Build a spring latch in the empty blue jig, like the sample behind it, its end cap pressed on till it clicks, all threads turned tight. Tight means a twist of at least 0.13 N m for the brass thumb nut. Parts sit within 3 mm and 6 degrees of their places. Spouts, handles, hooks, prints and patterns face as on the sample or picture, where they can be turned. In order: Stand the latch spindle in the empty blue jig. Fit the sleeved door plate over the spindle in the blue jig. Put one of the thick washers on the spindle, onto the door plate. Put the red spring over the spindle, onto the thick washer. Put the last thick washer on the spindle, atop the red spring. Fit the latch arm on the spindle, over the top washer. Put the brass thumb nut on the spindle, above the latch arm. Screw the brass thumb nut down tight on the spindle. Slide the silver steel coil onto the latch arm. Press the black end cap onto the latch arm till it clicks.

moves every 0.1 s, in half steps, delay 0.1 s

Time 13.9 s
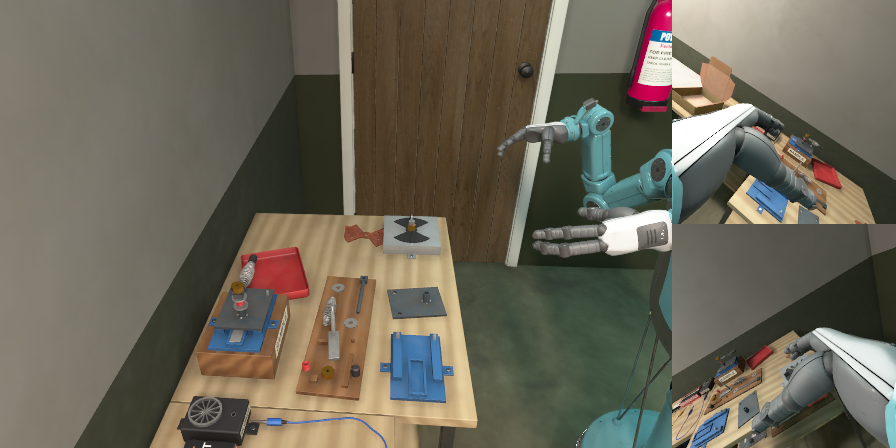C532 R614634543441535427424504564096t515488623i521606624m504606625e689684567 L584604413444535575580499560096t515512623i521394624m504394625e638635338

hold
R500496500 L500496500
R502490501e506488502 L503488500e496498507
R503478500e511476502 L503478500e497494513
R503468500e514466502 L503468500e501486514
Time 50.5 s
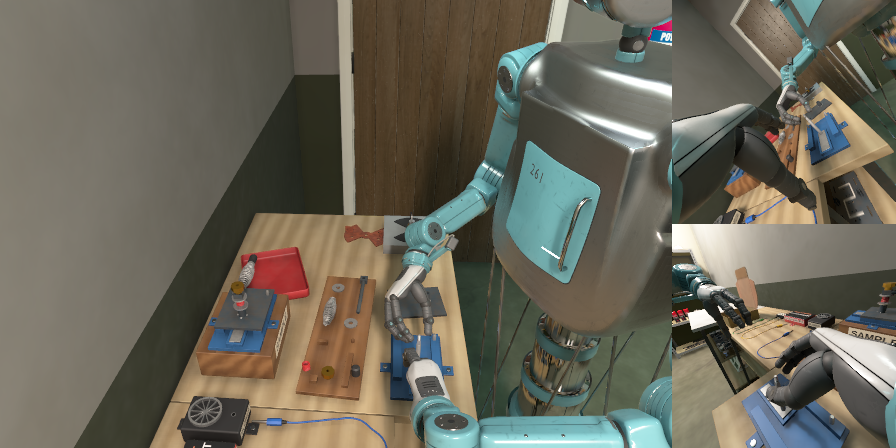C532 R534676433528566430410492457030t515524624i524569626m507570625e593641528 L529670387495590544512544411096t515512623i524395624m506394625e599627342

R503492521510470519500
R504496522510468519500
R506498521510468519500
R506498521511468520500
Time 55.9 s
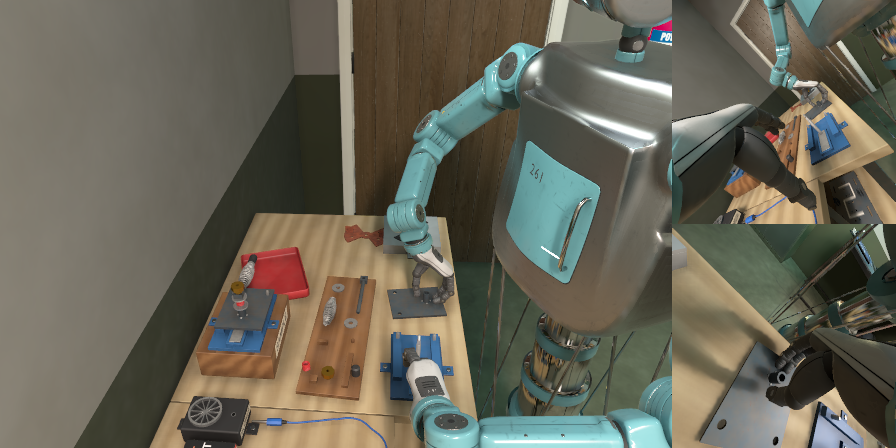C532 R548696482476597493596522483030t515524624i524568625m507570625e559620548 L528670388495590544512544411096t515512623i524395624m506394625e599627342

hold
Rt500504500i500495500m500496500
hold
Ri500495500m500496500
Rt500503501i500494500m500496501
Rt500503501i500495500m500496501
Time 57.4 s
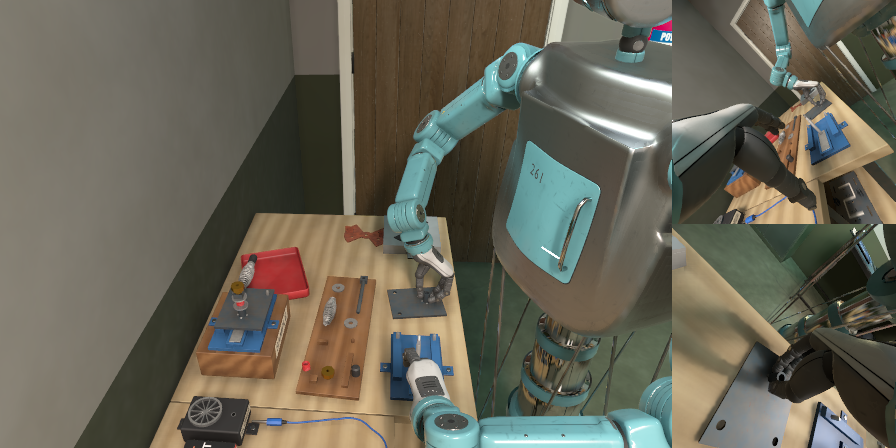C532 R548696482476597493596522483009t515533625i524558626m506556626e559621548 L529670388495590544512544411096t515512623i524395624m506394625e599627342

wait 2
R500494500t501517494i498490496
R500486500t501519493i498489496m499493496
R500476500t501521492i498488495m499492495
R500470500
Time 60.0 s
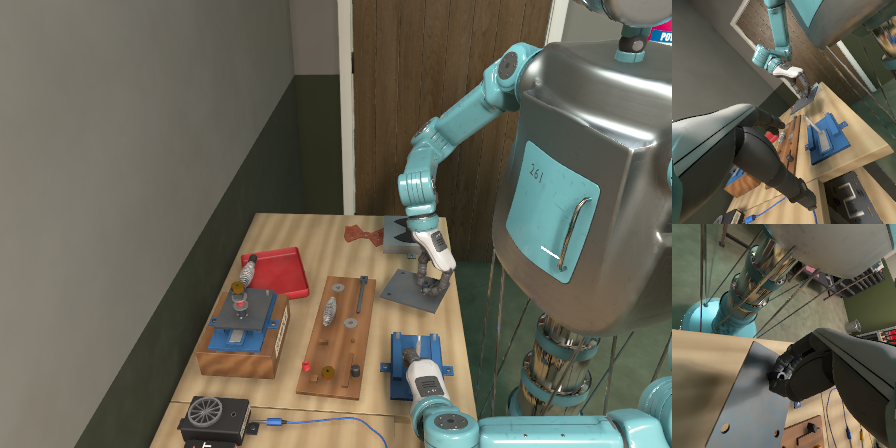C532 R542673462473596511558525422008t515534625i525557626m507556625e558625540 L528670388495590544512544411096t515512623i524395624m506394625e599627342

R491482458499540504500
R490484460499538504500
R490484460499538504500
R492486461500540503500
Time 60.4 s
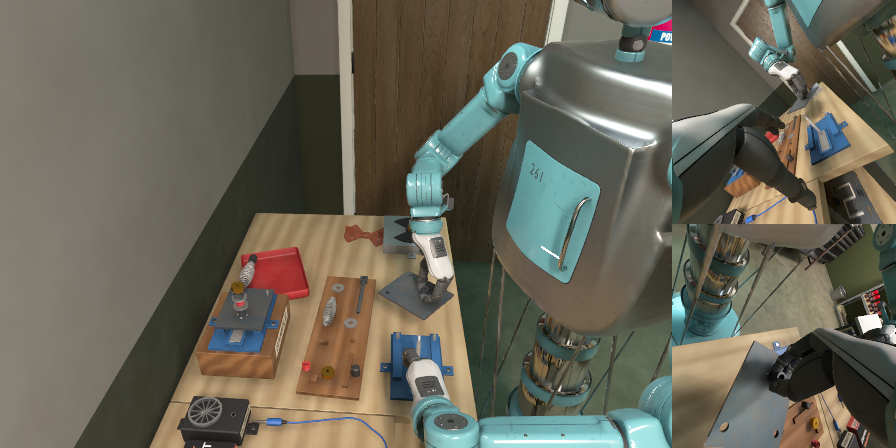C532 R541670455475595517536525410008t516534625i525557626m507556625e559629535 L528670388495590544512544411096t515512623i524395624m506394625e599627342

R492486461500540503500
R492486461500538503500
R490486460500538503500
R490486460500540503500
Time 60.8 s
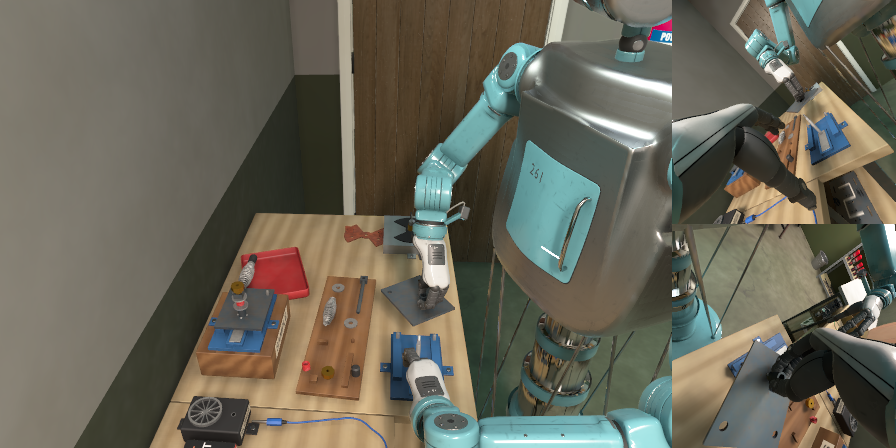C532 R539668446480595523506525403008t516534625i525557626m507556625e560635523 L528670388495590544512544411096t515512623i524395624m506394625e599627342

R490486460500540503500
R490488460502538504500t504521492i496486495m499493497
R490490460502538504500
R490490460502538504500
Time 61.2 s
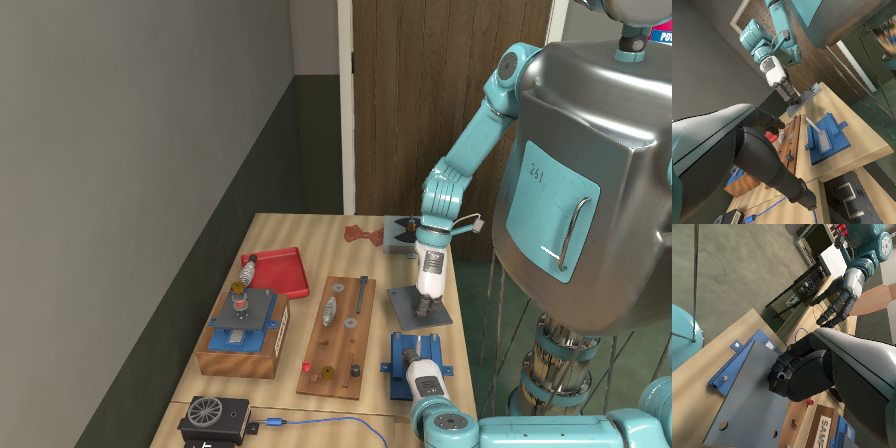C532 R536666438486595529478525406008t516534625i524558626m506556625e561638511 L528670388495590544512544411096t515512623i524395624m506394625e599627342

R490494462500538503500e499504449
R492506469500530503500e491498468
R494516479500520503500t500521492i497485494e492498482
R498512490502510501500
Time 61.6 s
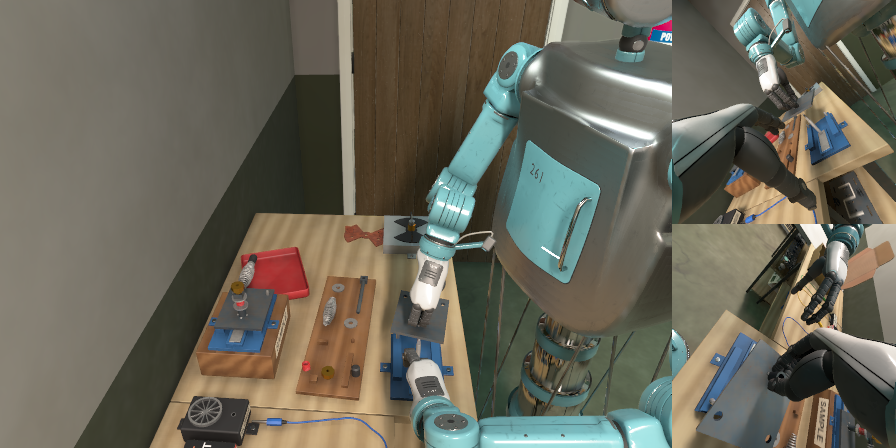C532 R535667431491595531455525414008t518534625i524558626m506555625e561639503 L528670387495590544512544411096t515512623i524395624m506394625e599627342

hold
hold
hold
hold
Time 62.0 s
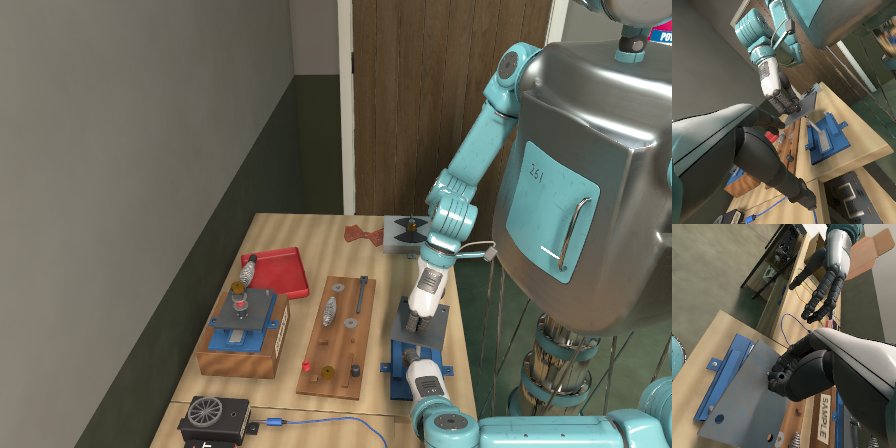C532 R534668430492594532453525415007t517534625i524558626m506555625e561639503 L528670388495590544512544411096t515512623i524395624m506394625e599627342

R500498500501492496500
R500500500502484494500
R500500500502482494500
R500498500502482494500t500521492m500495497
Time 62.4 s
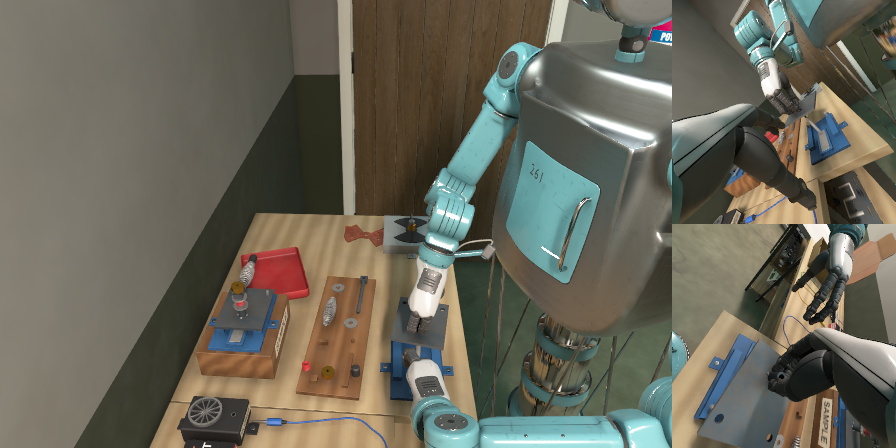C532 R534669430492594532460526412007t517534625i524558626m506555625e559638504 L528670388495590544512544411096t515512623i524395624m506394625e599627342

R503498500502482494500
R503500500502484494500
R501504498501490496500
R500510500
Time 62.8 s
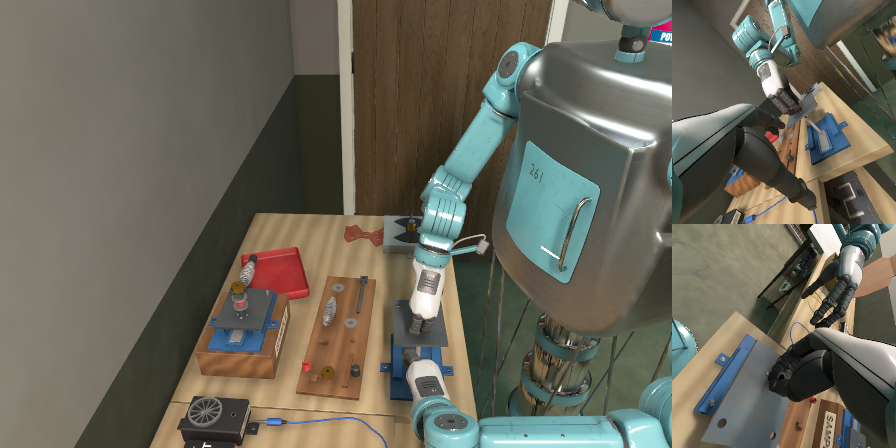C532 R535669430492594532471528409008t516534624i524558626m506556625e558637504 L528670388495590544512544411096t515512623i524395624m506394625e599627342

R500514500
R500518500
R500520500
R502522501
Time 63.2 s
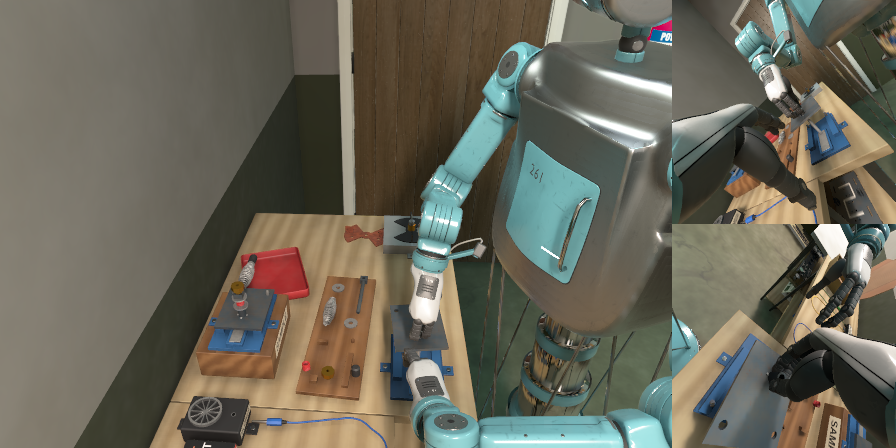C532 R535672430492595532472528408008t515534624i524558626m506556625e559638505 L528670388495590544512544411096t515512623i524395624m506394625e599627342

R501522498
R501522498
R500522500
R500522500
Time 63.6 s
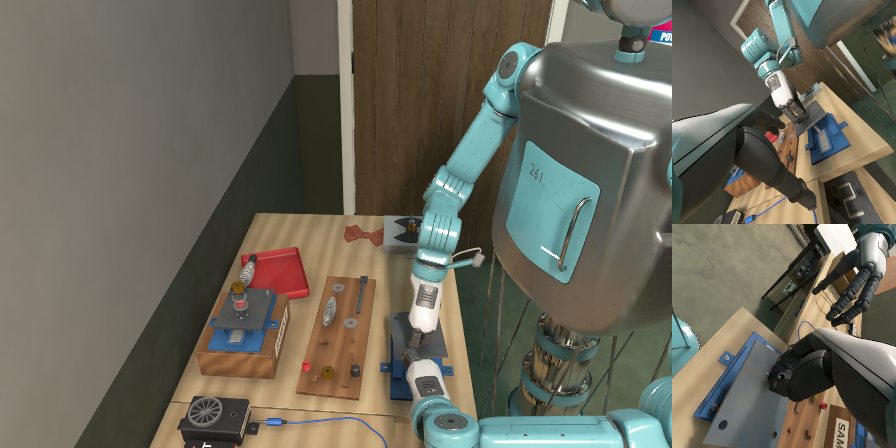C532 R535679430492595532472528408008t515534624i524558626m506556625e560638506 L528670388495590544512544411096t515512623i524395624m506394625e599627342

R500524500
R501522498
R500518500
R501514498
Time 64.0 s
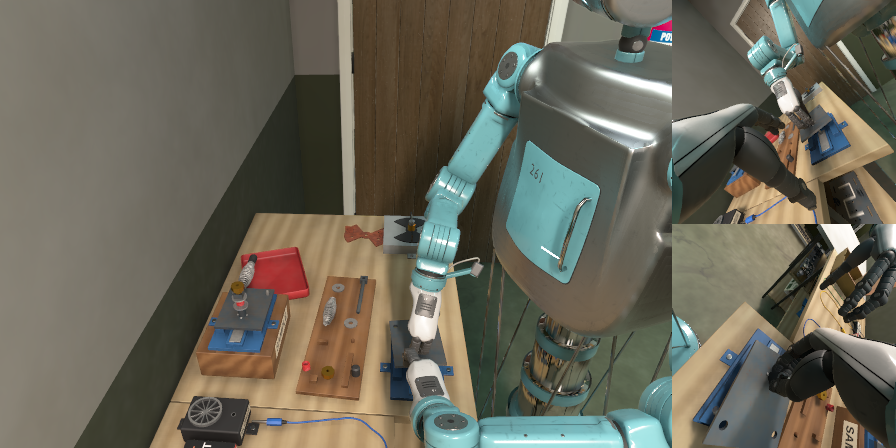C532 R535683430492595532472529408008t515534624i524558626m506556625e561639506 L528670388495590544512544411096t515512623i524395624m506394625e599627342

hold
hold
R500496500
hold
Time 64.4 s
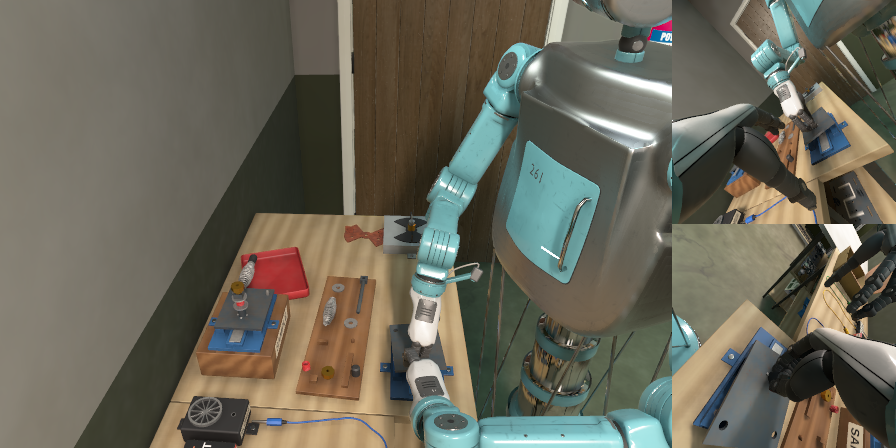C532 R535686430492595532472528408008t515534624i524558626m506556625e562639507 L528670388495590544512544411096t515512623i524395624m506394625e599627342

hold
R500496500502502501500
R500498500500504503500
R501500498500506503500
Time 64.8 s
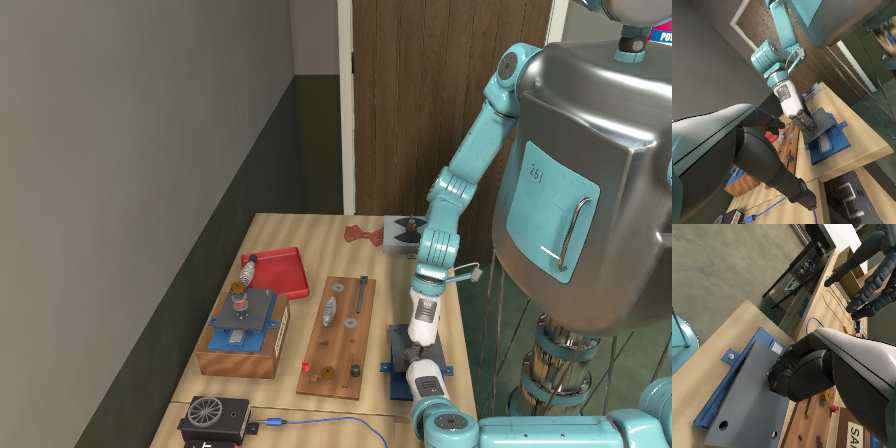C532 R535686430492594532471528409008t515534624i524558626m506556625e562639507 L528670388495590544512544411096t515512623i524395624m506394625e599627342

R501500498500508503500
R501500498500508503500
R500500500500506503500
hold
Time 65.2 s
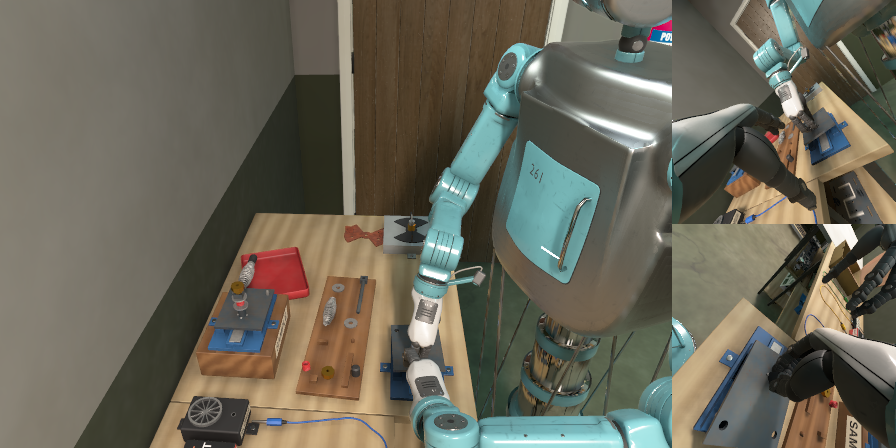C532 R535687430492595532466527410008t515534624i524558626m506556625e564640507 L528670388495590544512544411096t515512623i524395624m506394625e599627342

hold
hold
R501500498502504504500
R501506498500508506500
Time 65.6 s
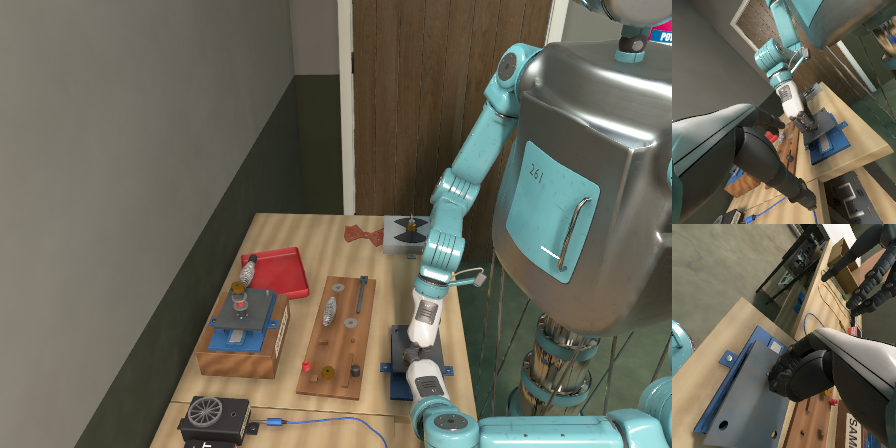C532 R535687430491595531465527410008t515534624i524558626m506556625e564640506 L528670388495590544512544411096t515512623i524395624m506394625e599627342

R501510498502506504500
R500512500
R500512500
R501510498
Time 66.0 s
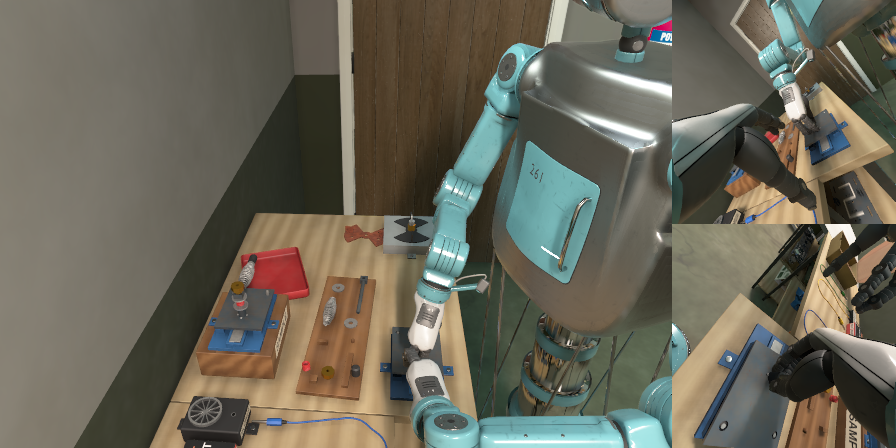C532 R535690430490594532461526412008t515534624i524558626m506556625e566641506 L528670388495590544512544411096t515512623i524395624m506394625e599627342

R501504498
R501498498500500500500
hold
hold
hold
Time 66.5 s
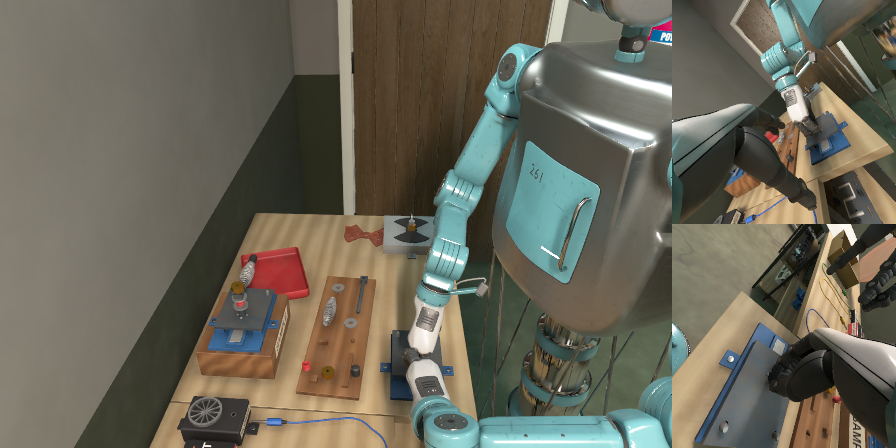C532 R535691430490594532461526412008t515534624i524558626m506556625e566641506 L528670388495590544512544411096t515512623i524395624m506394625e599627342

R500500500500500500500t501515495i498488496m500496499
Rt500505499i499496499m500499500
Rt500499500i500501500m500501500
Rt500499500i499502500m500502500
Rt500499500i499502500m500502500
Rt500498500i499503500m500503500
Rt500495499i500507499m500506499
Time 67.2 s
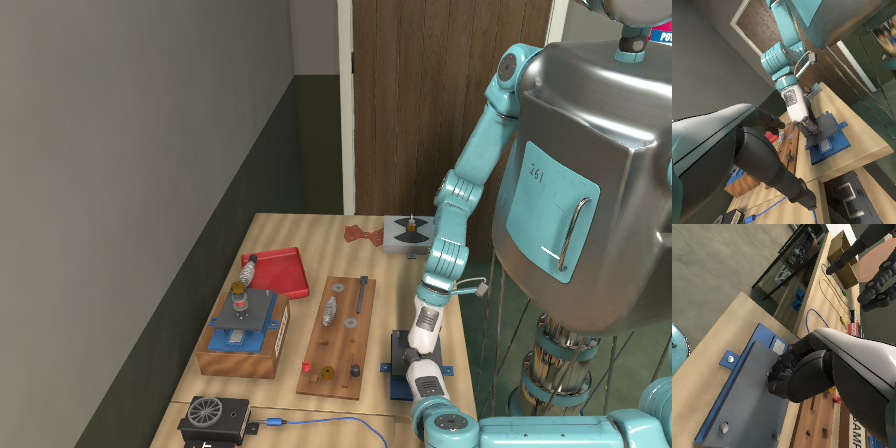C532 R535691430490594532461526412012t515532625i524560626m506558625e566641506 L528670388495590544512544411096t515512623i524395624m506394625e599627342

Rt500490499i500513498m500513499
Rt500486499i500515499m500516500
Rt500489500i500512500m500514501
Ri500509501
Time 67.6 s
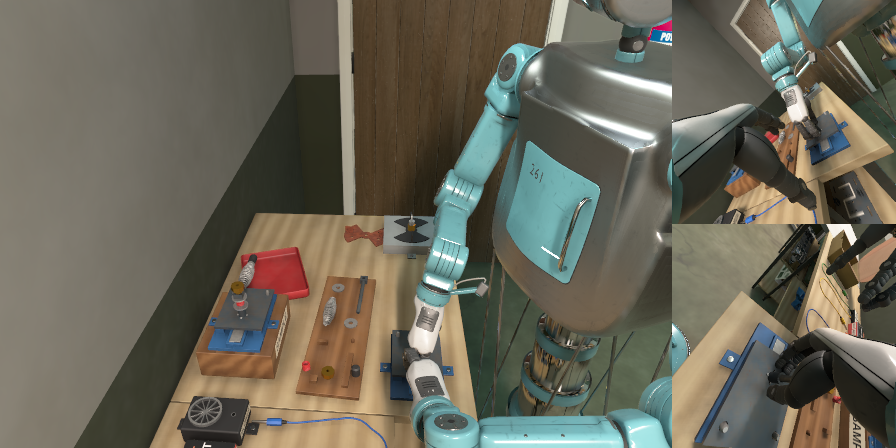C532 R535691430490594532461526412036t515521624i523572625m506572625e566641506 L528670388495590544512544411096t515512623i524395624m506394625e599627342

Ri500507501m500503500
Ri501507501
Ri501507501
R500502500i501507501
R500488500
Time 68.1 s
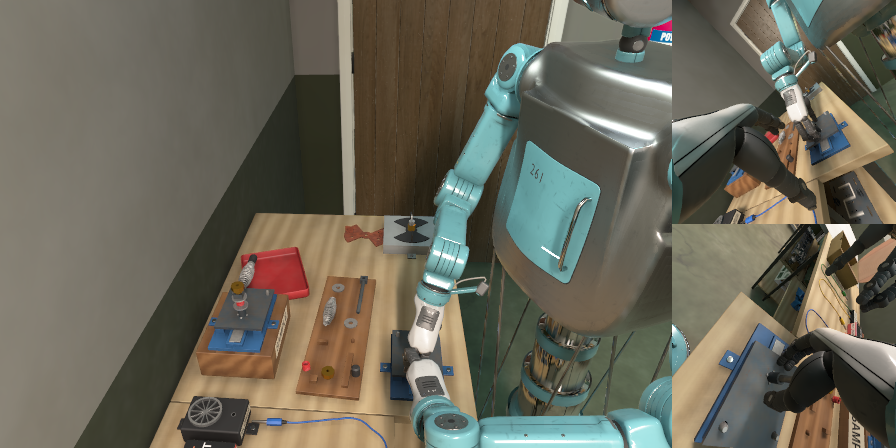C532 R535691430490594532461525412044t515517624i523575625m506577625e566641506 L529670388495590544512544411096t515512623i524395624m506394625e599627342

R500472500i501507500
R499454502i500501500
R500444500i500497499
R500440500i500496500
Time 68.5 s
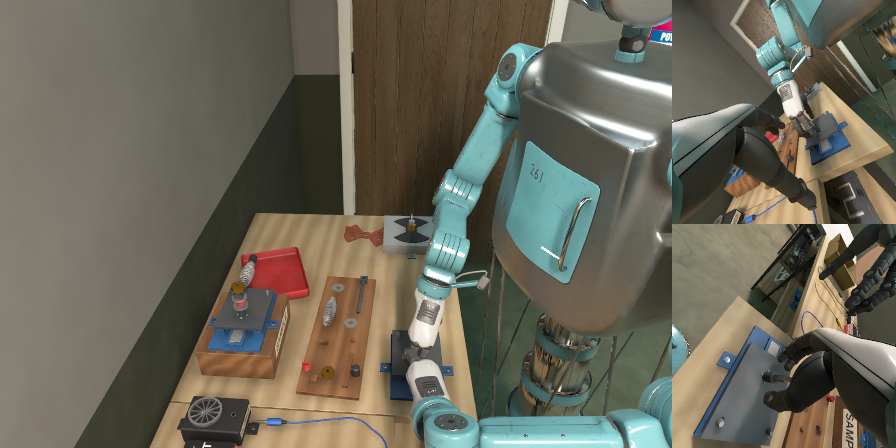C532 R535684430490594532461526412047t515517624i524581626m506577625e564640506 L528670388495590544512544411096t515512623i524395624m506394625e599627342

R500442500
R500452500i500498500
R500464500
R500480500
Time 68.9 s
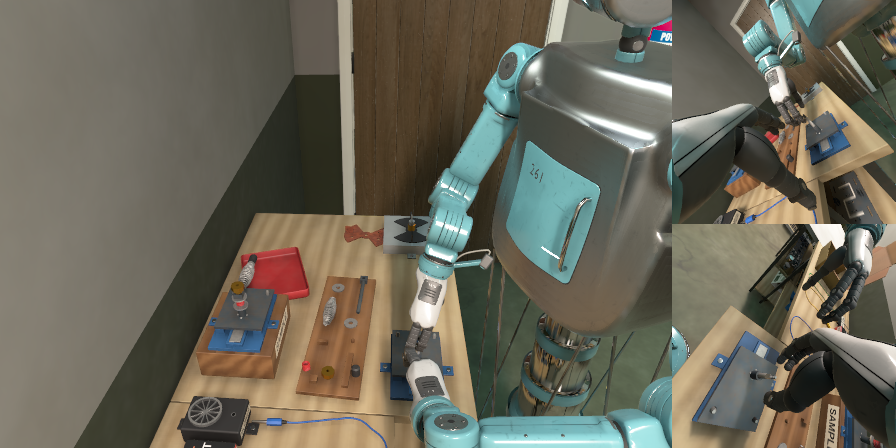C532 R535673430490594532461525412046t515517624i524577625m506577625e562639504 L528670388495590544512544411096t515512623i524395624m506394625e599627342

R500492500
hold
hold
hold
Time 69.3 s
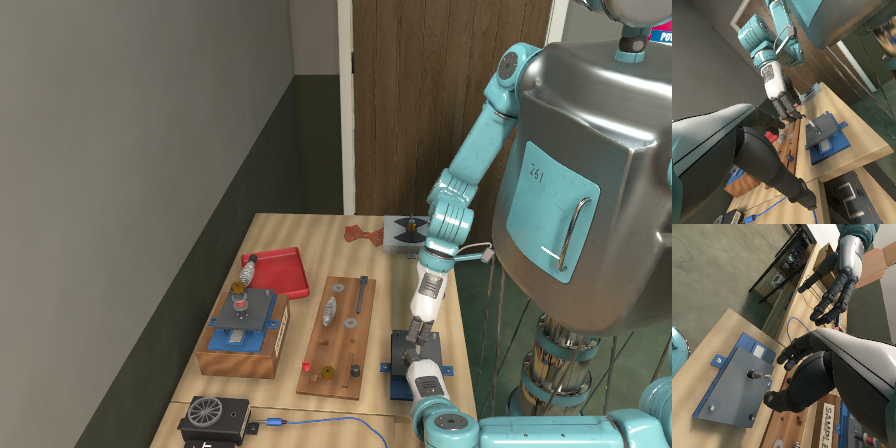C532 R535671430490594532461526412045t515517624i524577625m506577625e562639504 L528670388495590544512544411096t515512623i524395624m506394625e599627342

Rt500499500i499502500m500499500
Rt500493501i498509502m499491497
Rt500483501i495519501m499475480
Rt500476500i493524499m499468460
Rt501478498i494520497m500478459
Ri498511497m500491473
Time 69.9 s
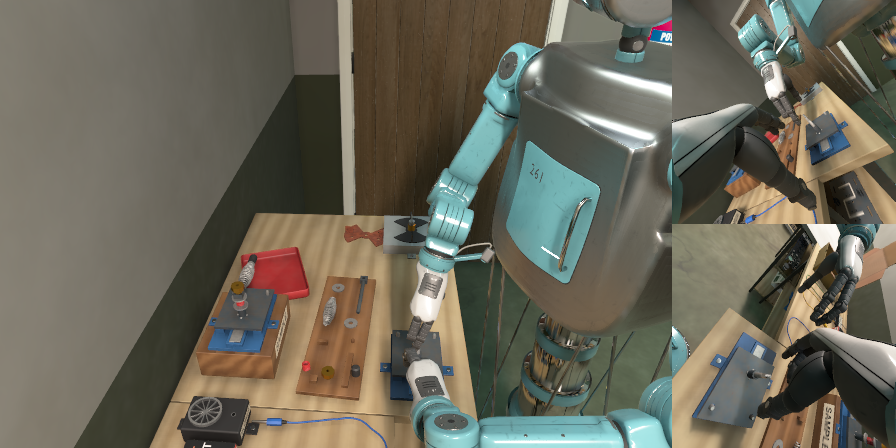C532 R535671430490594532461526412064t515494625i517602625m505545589e562639504 L528670388495590544512544411096t515512623i524395624m506394625e599627342

Ri498504498m501499487
Rt500498499m501499493
hold
R493502508496504502500t499504501i499495500
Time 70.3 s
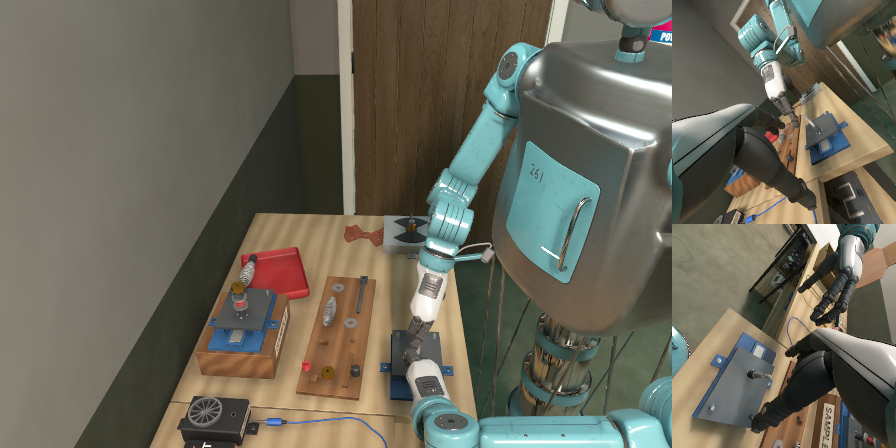C532 R535671430490594532461526412069t516489623i516602625m506544575e562639504 L528670388495590544512544411096t515512623i524395624m506394625e599627342

R480504520489510504500t500510501i500489500
R470508532483518504500t500515501i500490500
R462512541478524504500t500514498
R458514546476526506500t500511492i500494491
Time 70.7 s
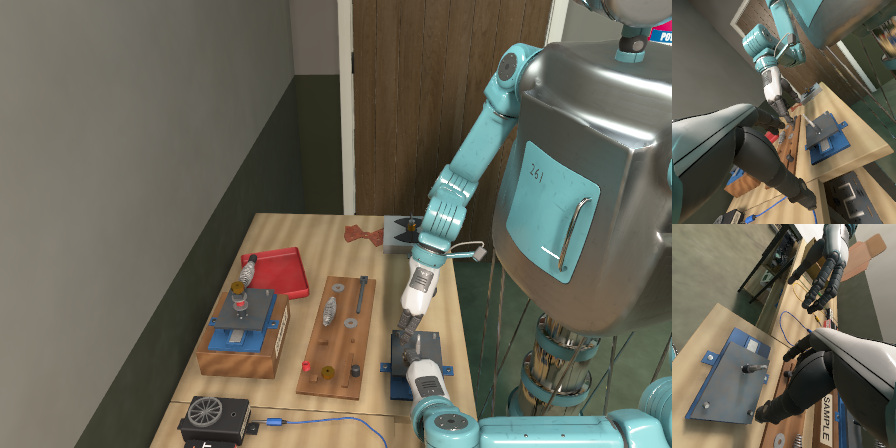C532 R529673436491597522450515415050t516502624i516590626m506543575e565640513 L528670388495590544512544411096t515512623i524395624m506394625e599627342

R454516550476526506500t500513483i500489483
R451518550478528504500i500489483
R451520550480530501500t500504491i501492489
R450522552483532501500t500504496i501497497
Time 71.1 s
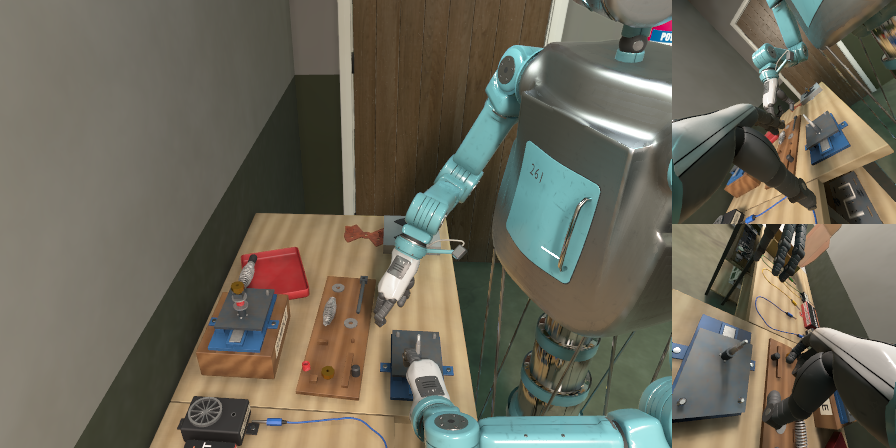C532 R519676445491599509434501425031t516515608i516577608m506543575e570639524 L528670388495590544512544411096t515512623i524395624m506394625e599627342

R449526553486532498500t500501500i500501500
R447528552487534497500t500506498i500496499m500500498
R446530554491534495500t500501500i500499500m500500499
R448534550495534493500t500503499i501495498m500500499
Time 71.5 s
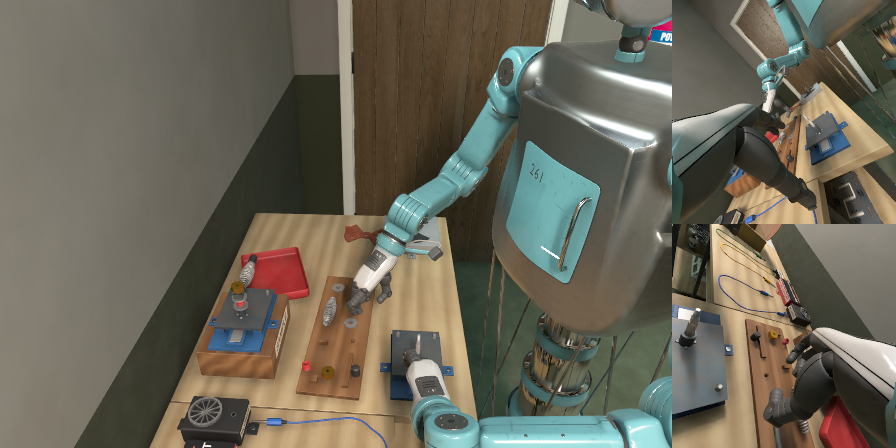C532 R509682456495600501418496443025t516519607i516574607m506543573e574639529 L528670388495590544512544411096t515512623i524395624m506394625e599627342

R451540547497530492500t500500499i500501500m500500501
R463542534498524493500
R479538519498514496500t500499500
R492528506
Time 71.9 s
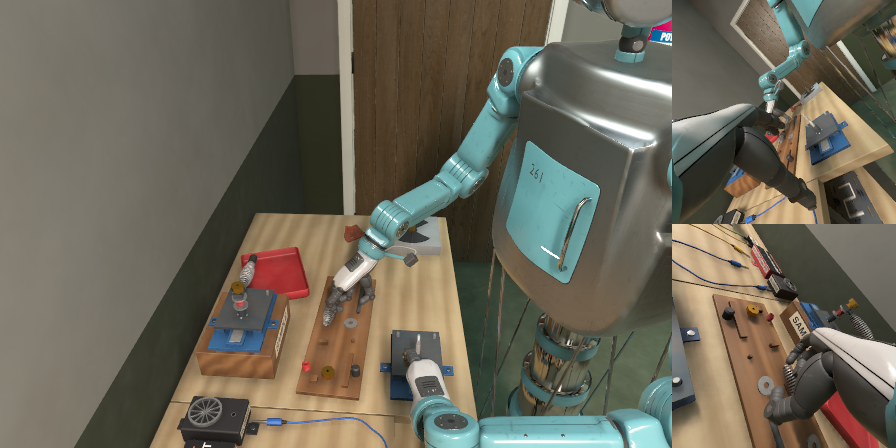C532 R501689463500600500409500458025t516519606i516575607m506543574e573639527 L528670388495590544512544411096t515512623i524395624m506394625e599627342

R499514502
hold
hold
hold
R500514500503500500500
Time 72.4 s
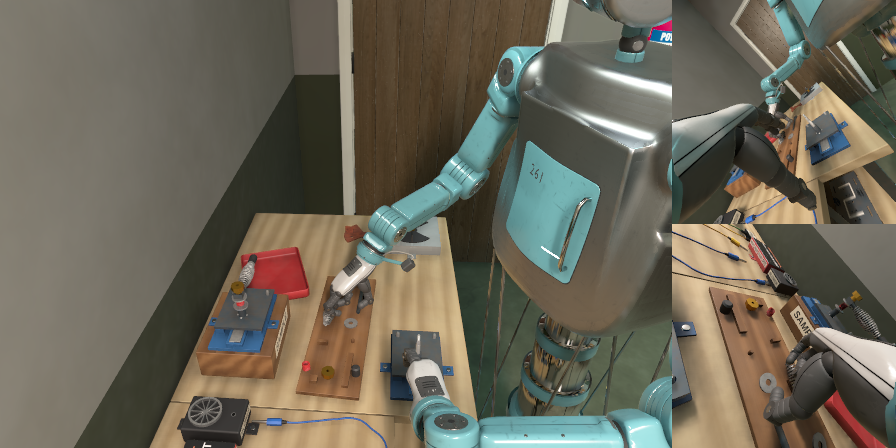C532 R501692464500600500409500459026t516518607i516575607m506543574e574639527 L528670388495590544512544411096t515512623i524395624m506394625e599627342

R502528501
R503536500
R502534501
R500528500
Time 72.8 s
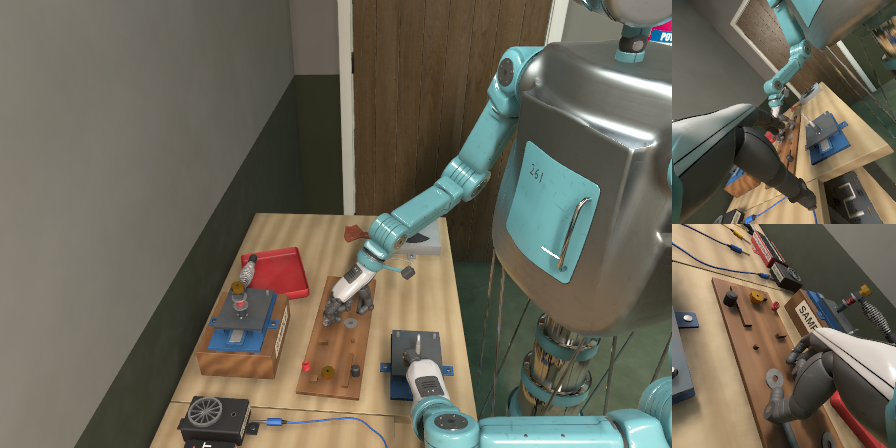C532 R501698464500600501409500459026t516518607i516575607m506543574e574640525 L528670388495590544512544411096t515512623i524395624m506394625e599627342

R500522500
R501512498
hold
hold
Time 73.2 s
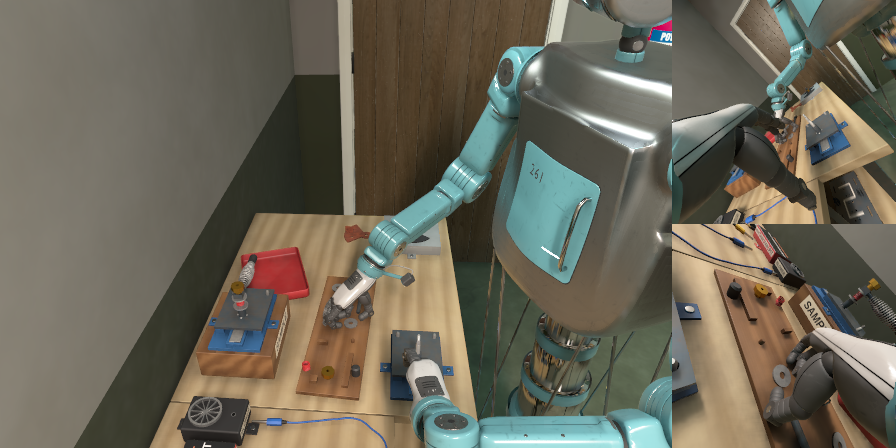C532 R501701464500600501409500459026t516518607i516575607m506543574e575640524 L528670388495590544512544411096t515512623i524395624m506394625e599627342

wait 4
R502502501
hold
hold
Rt501505500i500495501
hold
hold
Ri500495500
